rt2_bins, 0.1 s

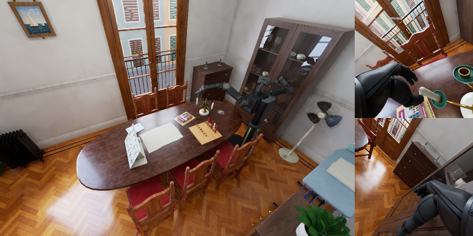R 215 -645 343, 0 0 -100, 100 0 0, 81, tips 13 -10 103, 18 89 104, 3 90 105, -11 90 102, -24 88 86. L 599 535 309, -3 -5 -100, -96 -27 4, 32, tips 13 -17 105, 20 -62 105, 5 -62 105, -9 -34 55, -18 -33 50. Base. Camera -795 1778 1497, 63 -41 -66, -52 -85 3

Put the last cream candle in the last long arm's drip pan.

0 128 128 128 128 128 128 0 128 128 128 128 128 128 128 128 128 128 128 128 128 128 128 126 128 135 128 128 128 150 129 129 128 128 127 128 128 127 128 128 128 128 128 128 128 128 128 128
